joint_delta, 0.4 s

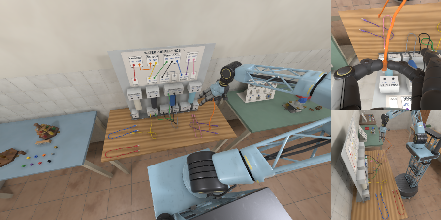R joints 103 53 91 123 -63 63 -61, 497 -335 1292, 17 -4 -98, 21 98 0, 7, tips 0 -18 157, 30 95 176, 0 12 160, -30 95 176. Torso joints 745. Base. Head -16 50. Camera 13 182 1892, 62 -18 -77, -28 -96 0

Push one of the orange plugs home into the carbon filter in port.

R430460522568512468616493t500518488i500499500m500474482r500499500 T501
